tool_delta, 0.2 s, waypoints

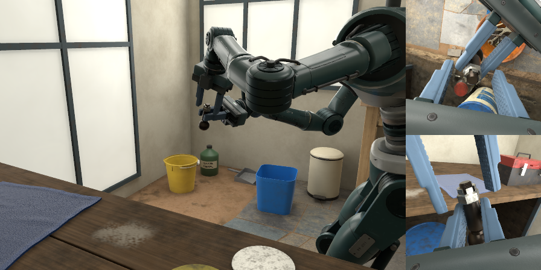R 5 219 989, -85 1 -52, -49 -38 79, 20. L 13 191 980, -15 92 36, 81 33 -49, 52. Camera 382, 0 28 96, 100 1 0

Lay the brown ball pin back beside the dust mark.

R501500500500500500480 L500500500500500449500
